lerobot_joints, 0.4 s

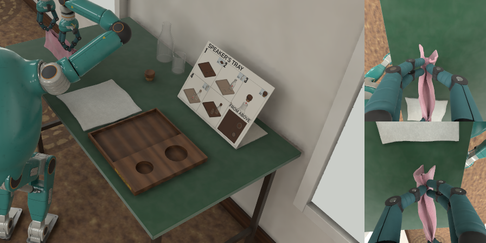R joints -31 134 97 116 -59 97 115, 389 -195 169, -1 1 -100, -69 72 2, 0, tips 0 -6 142, 12 11 145, -12 9 145. L joints 141 35 -75 70 -73 102 23, 540 -31 167, -2 1 -100, 69 -72 -2, 2, tips 0 10 143, 12 -9 145, -12 -9 144. Torso joints 277. Base. Camera -1258 -844 1208, 77 4 -64, 13 -99 9
{"right_j1.pos": -31.0, "right_j2.pos": 133.5, "right_j3.pos": 96.7, "right_j4.pos": 116.5, "right_j5.pos": -58.7, "right_j6.pos": 97.2, "right_j7.pos": 115.4, "right_grip.pos": 0, "right_thumb_x.pos": 0.0, "right_thumb_y.pos": -6.0, "right_thumb_z.pos": 142.0, "right_index_x.pos": 11.5, "right_index_y.pos": 10.7, "right_index_z.pos": 145.5, "right_middle_x.pos": -11.5, "right_middle_y.pos": 9.3, "right_middle_z.pos": 145.5, "left_j1.pos": 141.3, "left_j2.pos": 34.9, "left_j3.pos": -75.3, "left_j4.pos": 70.1, "left_j5.pos": -72.9, "left_j6.pos": 102.4, "left_j7.pos": 22.5, "left_grip.pos": 1, "left_thumb_x.pos": 0.0, "left_thumb_y.pos": 10.3, "left_thumb_z.pos": 142.6, "left_index_x.pos": 11.5, "left_index_y.pos": -8.8, "left_index_z.pos": 145.3, "left_middle_x.pos": -11.5, "left_middle_y.pos": -8.6, "left_middle_z.pos": 144.2, "t1.pos": 276.6, "forward.pos": 0.0, "left.pos": 0.0, "turn_left.pos": 0.0}

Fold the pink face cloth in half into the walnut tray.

{"right_j1.pos": -28.9, "right_j2.pos": 134.2, "right_j3.pos": 97.1, "right_j4.pos": 114.2, "right_j5.pos": -56.9, "right_j6.pos": 99.5, "right_j7.pos": 115.1, "right_grip.pos": 0, "right_thumb_x.pos": 0.0, "right_thumb_y.pos": 11.0, "right_thumb_z.pos": 133.0, "right_index_x.pos": 11.5, "right_index_y.pos": -5.9, "right_index_z.pos": 137.5, "right_middle_x.pos": -11.5, "right_middle_y.pos": -6.4, "right_middle_z.pos": 138.1, "left_j1.pos": 143.0, "left_j2.pos": 34.2, "left_j3.pos": -74.7, "left_j4.pos": 67.7, "left_j5.pos": -72.2, "left_j6.pos": 104.3, "left_j7.pos": 21.6, "left_grip.pos": 0, "left_thumb_x.pos": 0.0, "left_thumb_y.pos": -7.6, "left_thumb_z.pos": 133.3, "left_index_x.pos": 11.5, "left_index_y.pos": 8.0, "left_index_z.pos": 137.2, "left_middle_x.pos": -11.5, "left_middle_y.pos": 3.9, "left_middle_z.pos": 138.6, "t1.pos": 276.6, "forward.pos": 0.0, "left.pos": 0.0, "turn_left.pos": 0.0}
